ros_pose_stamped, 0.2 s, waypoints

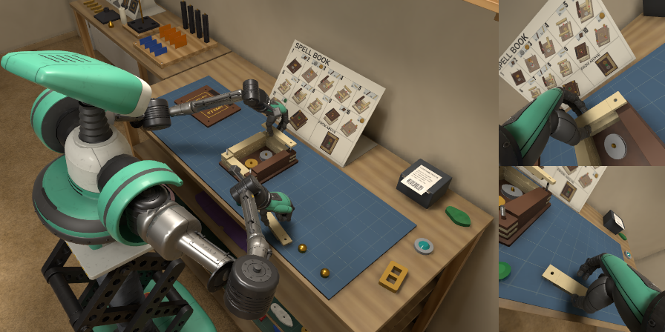R 397 -258 50, -1 0 -100, 98 -19 0, 36, tips 15 21 125, 24 73 126, 7 73 125, -10 40 66, -22 39 59. L 632 2 100, -1 1 -100, -100 -1 1, 23, tips 15 -27 124, 24 -65 125, 7 -66 125, -10 -41 61, -22 -40 55. Base. Camera -193 -859 1081, 46 56 -70, 77 -63 0
right_pose: {position: {x: 0.3966, y: -0.2580, z: 0.0499}, orientation: {x: 0.772, y: 0.636, z: -0.004, w: 0.000}}
right_gripper: {position: 0.0363}
right_thumb: {thumb_x: 0.0153, thumb_y: 0.0215, thumb_z: 0.1246}
right_index: {index_x: 0.0240, index_y: 0.0728, index_z: 0.1255}
right_middle: {middle_x: 0.0067, middle_y: 0.0728, middle_z: 0.1250}
right_ring: {ring_x: -0.0101, ring_y: 0.0404, ring_z: 0.0661}
right_little: {little_x: -0.0217, little_y: 0.0390, little_z: 0.0595}
left_pose: {position: {x: 0.6320, y: 0.0023, z: 0.0997}, orientation: {x: 0.711, y: -0.703, z: -0.008, w: 0.001}}
left_gripper: {position: 0.0231}
left_thumb: {thumb_x: 0.0148, thumb_y: -0.0273, thumb_z: 0.1243}
left_index: {index_x: 0.0235, index_y: -0.0652, index_z: 0.1250}
left_middle: {middle_x: 0.0066, middle_y: -0.0657, middle_z: 0.1254}
left_ring: {ring_x: -0.0101, ring_y: -0.0409, ring_z: 0.0607}
left_little: {little_x: -0.0216, little_y: -0.0404, little_z: 0.0551}
base: {forward: 0.0000, left: 0.0000, turn_left: 0.000}

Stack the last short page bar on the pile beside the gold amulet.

right_pose: {position: {x: 0.3969, y: -0.2594, z: 0.0385}, orientation: {x: 0.772, y: 0.636, z: -0.002, w: 0.000}}
right_gripper: {position: 0.0362}
right_thumb: {thumb_x: 0.0155, thumb_y: 0.0216, thumb_z: 0.1246}
right_index: {index_x: 0.0241, index_y: 0.0727, index_z: 0.1255}
right_middle: {middle_x: 0.0068, middle_y: 0.0728, middle_z: 0.1251}
right_ring: {ring_x: -0.0102, ring_y: 0.0405, ring_z: 0.0655}
right_little: {little_x: -0.0215, little_y: 0.0390, little_z: 0.0595}
left_pose: {position: {x: 0.6323, y: 0.0024, z: 0.0983}, orientation: {x: 0.714, y: -0.700, z: -0.008, w: -0.003}}
left_gripper: {position: 0.0082}
left_thumb: {thumb_x: 0.0158, thumb_y: -0.0293, thumb_z: 0.1243}
left_index: {index_x: 0.0233, index_y: -0.0635, index_z: 0.1246}
left_middle: {middle_x: 0.0057, middle_y: -0.0637, middle_z: 0.1252}
left_ring: {ring_x: -0.0101, ring_y: -0.0409, ring_z: 0.0617}
left_little: {little_x: -0.0206, little_y: -0.0394, little_z: 0.0561}
base: {forward: -0.0001, left: 0.0000, turn_left: 0.000}
